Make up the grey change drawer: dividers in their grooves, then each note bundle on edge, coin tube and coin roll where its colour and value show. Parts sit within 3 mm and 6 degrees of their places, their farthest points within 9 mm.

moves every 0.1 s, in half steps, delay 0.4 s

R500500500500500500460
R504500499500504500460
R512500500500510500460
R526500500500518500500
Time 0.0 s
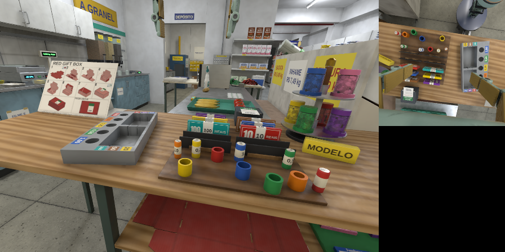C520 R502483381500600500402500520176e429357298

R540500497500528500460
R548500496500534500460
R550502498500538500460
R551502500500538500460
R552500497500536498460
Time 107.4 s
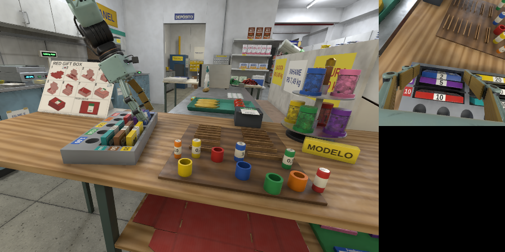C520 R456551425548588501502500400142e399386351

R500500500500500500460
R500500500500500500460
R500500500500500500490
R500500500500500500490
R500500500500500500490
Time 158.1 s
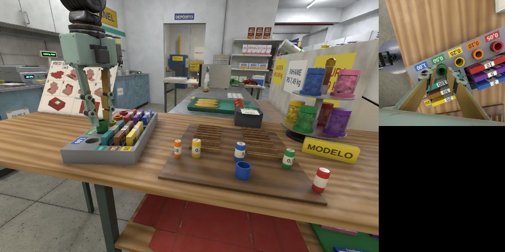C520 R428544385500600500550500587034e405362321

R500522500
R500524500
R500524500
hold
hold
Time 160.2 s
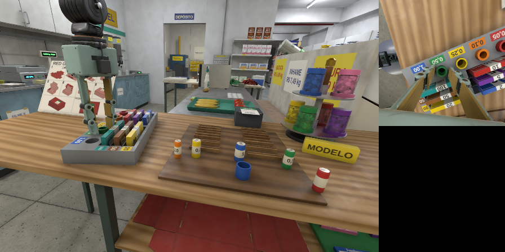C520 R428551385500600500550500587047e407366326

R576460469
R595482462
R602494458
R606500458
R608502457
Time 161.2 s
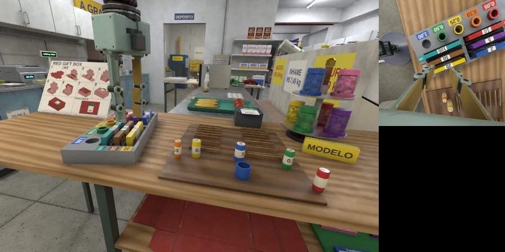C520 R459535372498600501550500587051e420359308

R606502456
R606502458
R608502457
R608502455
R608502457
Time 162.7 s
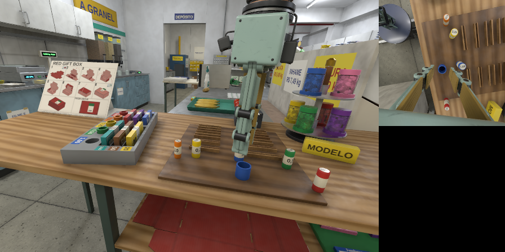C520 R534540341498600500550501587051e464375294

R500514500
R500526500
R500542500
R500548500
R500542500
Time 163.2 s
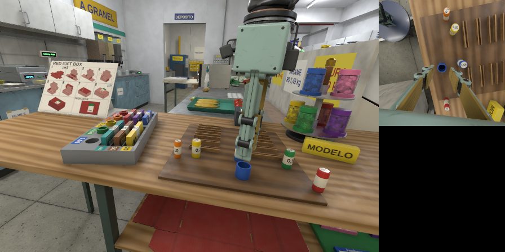C520 R536543340500600500550500587051e465376294

R500526500
R500512500
R500504500
hold
hold
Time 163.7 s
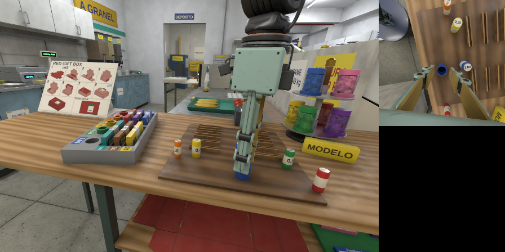C520 R536552340500600500550500587051e470381297

R500500500500500500460
R500500500500500500460
R500500500500500500460
hold
R500500500500500500460
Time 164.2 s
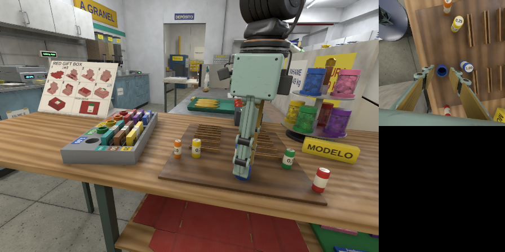C520 R536554340500600500550500587051e470381298

R500500500500500500490
R500500500500500500490
R500500500500500500490
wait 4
R500486500
R496470501
R484440503
R469418509
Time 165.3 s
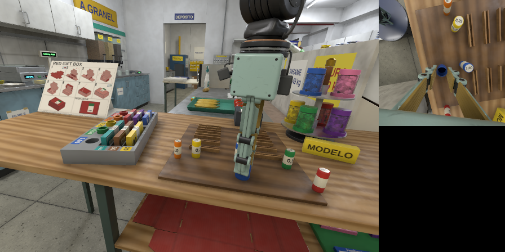C520 R536554340500600500550500587035e470381298

R445408513
R426420519
R406444522
R395464526
R389484527
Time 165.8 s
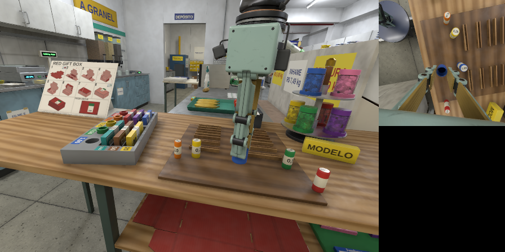C520 R532543341500600500550499587035e463374295

R387496527
R385500528
R385502528
R385502528
R385502528
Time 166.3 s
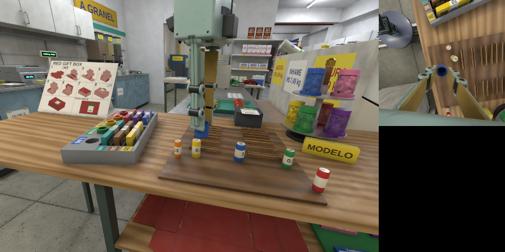C520 R506530348502600500550499587035e443361293

R385500528
R385500530
R385502530
R385502528
R387502527
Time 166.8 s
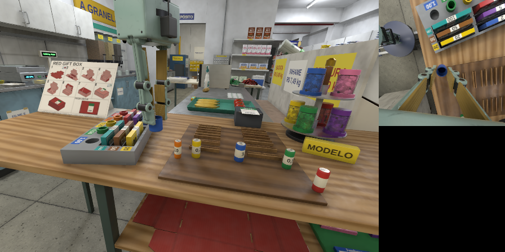C520 R479530355502600500550499587035e427356296

R389504527
R397514526
R411530523
R434550517
R457560509
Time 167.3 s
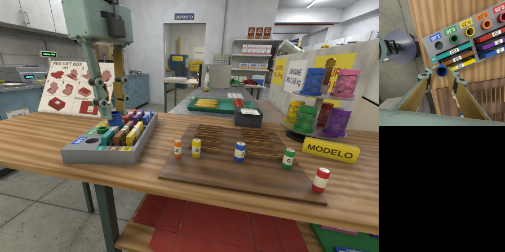C520 R446530363502600500550499587035e411352299

R479554506
R492538503
R498520500
hold
hold
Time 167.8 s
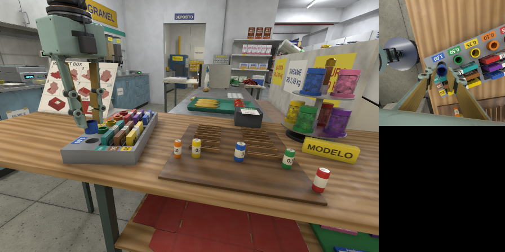C520 R428540367501600499550500587035e404355308

hold
R500504500
R500508498
R502512500
R500514500
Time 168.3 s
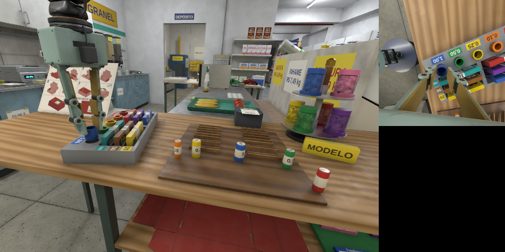C520 R428544368500600500550500587035e406357312

R500518500
R500522500
R500524500
R500522500
R500514500
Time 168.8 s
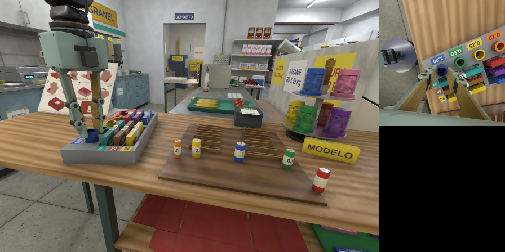C520 R428546367500600500550500587035e406358314

hold
hold
R500502500500500500513
hold
R500500500
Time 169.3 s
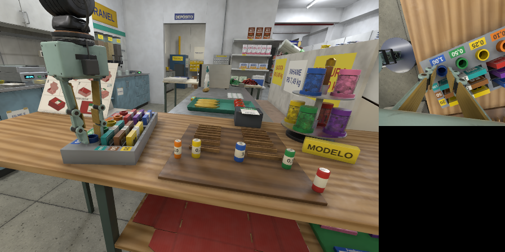C520 R428551367500600500550500587035e408361318

hold
hold
hold
hold
hold
R500486500500500500495
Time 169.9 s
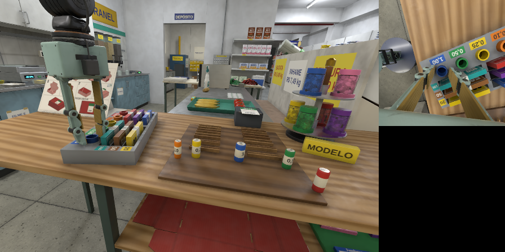C520 R428551367500600500550500587048e408361318

R504470499
R514446498
R531434493
R556440484
R583460478
R603482476
R609494473
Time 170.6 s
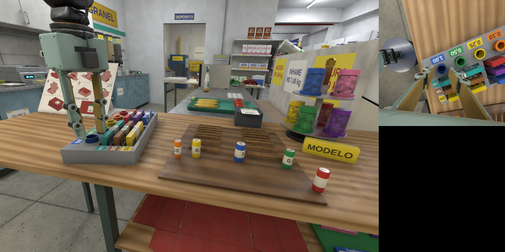C520 R429545367500600500550500587048e407357313

R613500473
R613502471
R613502471
R613502471
R613502471
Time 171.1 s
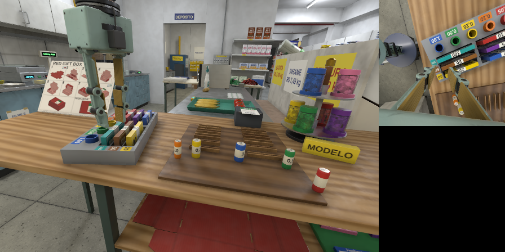C520 R450535362499600501550500587043e416355302

R613502471
R613502471
R613502473
R613502473
R613502473
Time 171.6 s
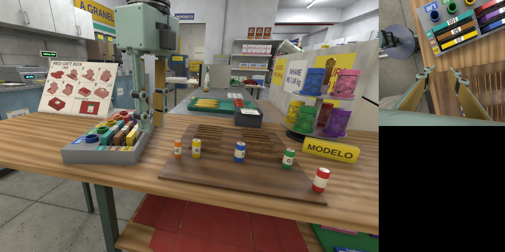C520 R479535354498600501550501587043e432358299

R613502471
R613502471
R613502471
R613502471
R613502473
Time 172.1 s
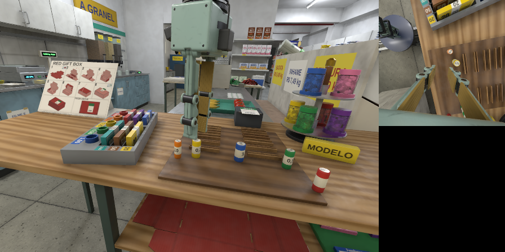C520 R505535348498600500550501587043e447364295

R613504471
R613502473
R613502473
R611504471
R605510472
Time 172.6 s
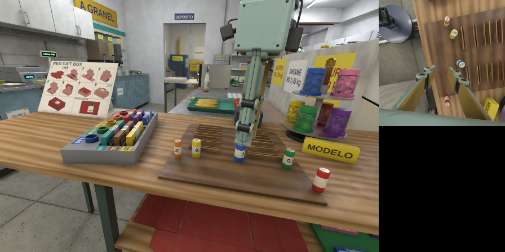C520 R537535339498600500550501587043e463373291

R589524477
R572538484
R547542490
R525534494
R510520496
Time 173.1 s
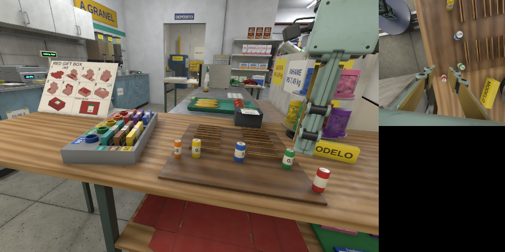C520 R563535333498600500550501587043e480385288

hold
hold
hold
R500510502500502498496
R500518502
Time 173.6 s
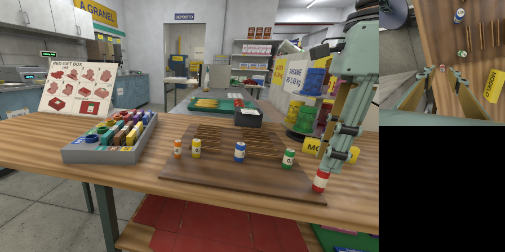C520 R577543329499600500550501587043e488393288

R500530502500500500500
R500536500
R500534500
R500524500
R500510500
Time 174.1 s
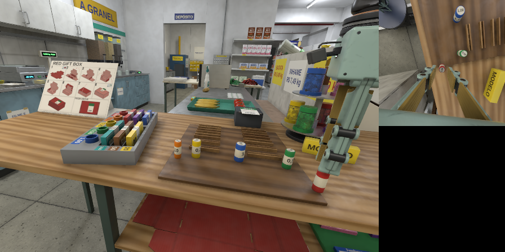C520 R577544329500600500551500586039e488393288

hold
hold
R500500500500500500461
hold
hold
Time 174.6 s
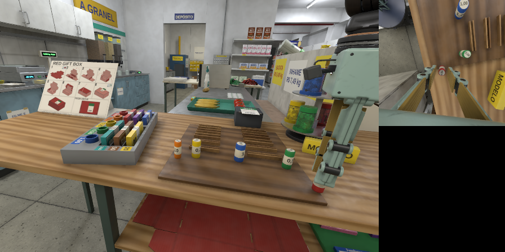C520 R577552329500600500550500586039e491397289

hold
hold
hold
hold
hold
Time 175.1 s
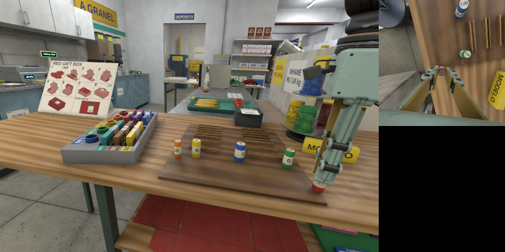C520 R577552329500600500550500586022e491397289

R500486500
R498470500
R487438508
R475418518
R455410532
R437420545
R421442558
R411462564
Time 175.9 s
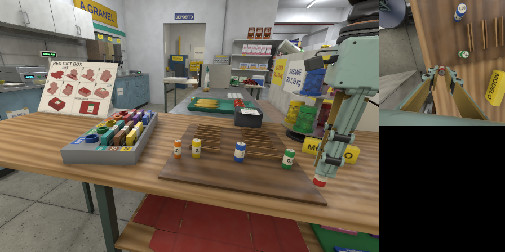C520 R576546330500600500550500586021e488393288

R408484566
R406494567
R406500569
R404502567
R404500569
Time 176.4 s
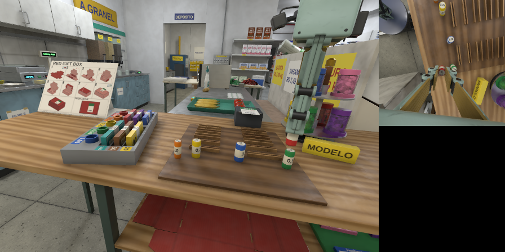C520 R559528342501600500550500586021e472380292

R406498567
R406500567
R406502567
R404500569
R406500569
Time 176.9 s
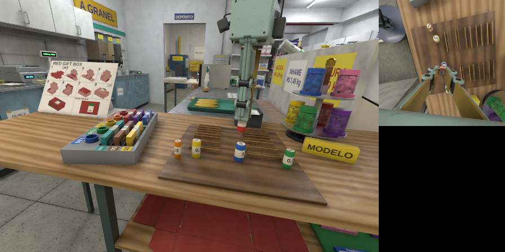C520 R534527360501600499550500586021e458374301

R406500567
R404500567
R404500567
R406500569
R406502569
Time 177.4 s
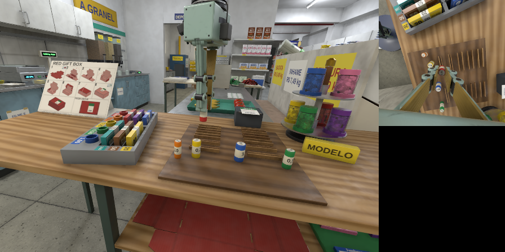C520 R509527378501600499550500586021e444371310

R406500569
R406500567
R406500567
R406502567
R406502569
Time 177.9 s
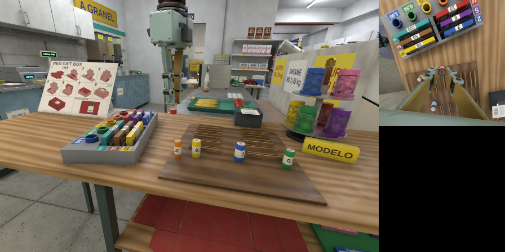C520 R487527394501600499550500586021e431370320

R406500569
R406498569
R406500567
R408502566
R413506561
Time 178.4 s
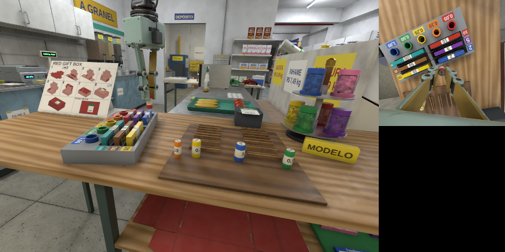C520 R460528414501600499551501586021e419372329

R426510553
R446528540
R466544526
R484546513
R494534503
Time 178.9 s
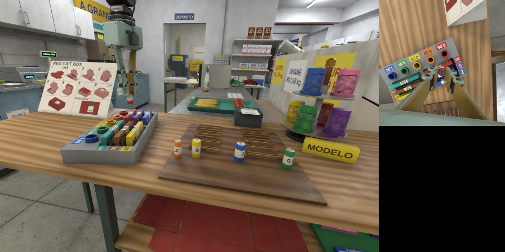C520 R436528431501600499550501586021e406376339

R502518500
R502506500
hold
hold
R500504500
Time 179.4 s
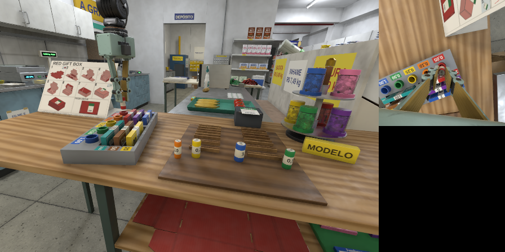C520 R427537438500600499550501586021e403382346

R500506498
R500510498
R500512500
R500518500
R500524500
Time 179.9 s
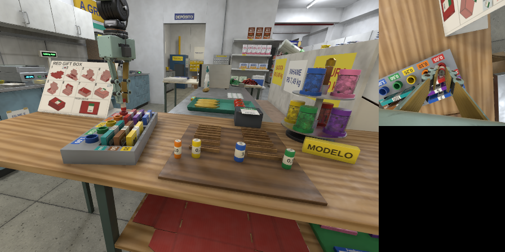C520 R427538438500600500550500586021e403382347

R500526500
R500528500
R500524500
R500516500502500500500
R500508498
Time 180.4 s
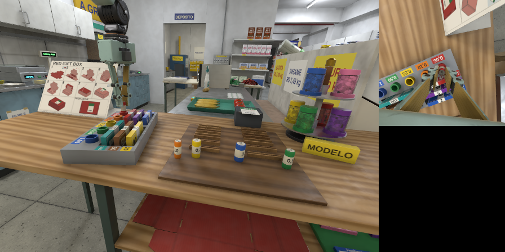C520 R427542437500600500550500586021e404384348

R500504498
hold
R500504500
R500504500498500500513
R500502500
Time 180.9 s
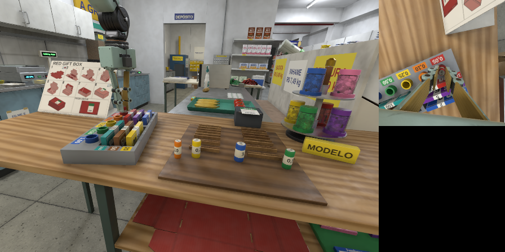C520 R427547437500600500550500586021e404386350

hold
R500498500
hold
hold
hold
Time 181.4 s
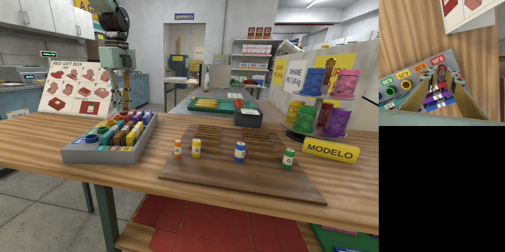C520 R427547437500600500550500586033e404386350

hold
R500486500
R504472497
R512448486
R524438472
R541442453
R556456438
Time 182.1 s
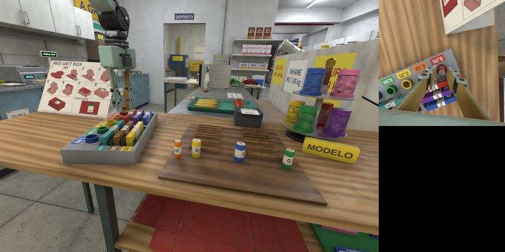C520 R427545438500600500550500586034e404386350

R567478426
R570490421
R571500419
R573500419
R571500419
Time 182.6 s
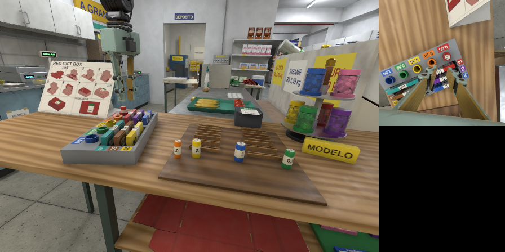C520 R437532426500600501550499586034e407376339

R571500419
R571500419
R573500419
R571502419
R572500421
